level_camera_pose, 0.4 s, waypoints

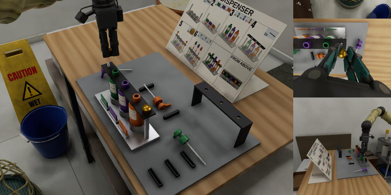R -118 456 707, 1 100 0, -25 0 97, 22. Camera 653, 0 69 73, 100 0 0
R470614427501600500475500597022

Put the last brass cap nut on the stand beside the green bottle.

R468617425500600500460500592000
